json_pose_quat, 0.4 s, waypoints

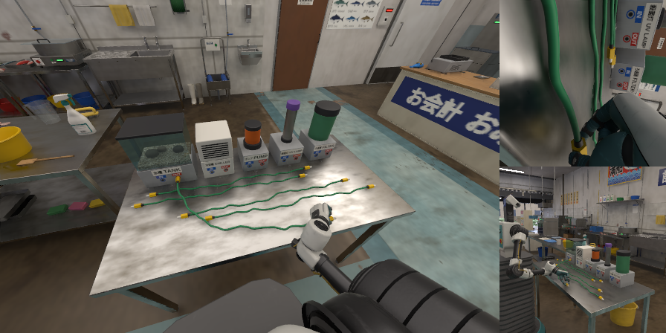R 265 -487 19, -21 -76 -62, 97 -24 -3, 3, tips 16 35 124, 15 62 125, 7 44 65, -10 41 58, -22 40 53. Base. Head -24 42. Camera 81 -39 659, 66 -30 -69, -41 -91 1
{"arm": {"position": [0.265, -0.487, 0.019], "rotation": [0.257, 0.704, 0.560, -0.353], "gripper": 0.003, "thumb": [0.016, 0.035, 0.124], "index": [0.015, 0.062, 0.125], "middle": [0.007, 0.044, 0.065], "ring": [-0.010, 0.041, 0.058], "little": [-0.022, 0.040, 0.053]}, "base": [0.000, 0.000, 0.000], "head": [-0.420, 0.733]}

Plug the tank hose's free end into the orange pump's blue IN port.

{"arm": {"position": [0.312, -0.477, 0.059], "rotation": [0.329, 0.629, 0.590, -0.385], "gripper": 0.000, "thumb": [0.020, 0.060, 0.114], "index": [0.020, 0.037, 0.115], "middle": [0.007, 0.045, 0.063], "ring": [-0.010, 0.042, 0.056], "little": [-0.022, 0.041, 0.051]}, "head": [-0.418, 0.733]}
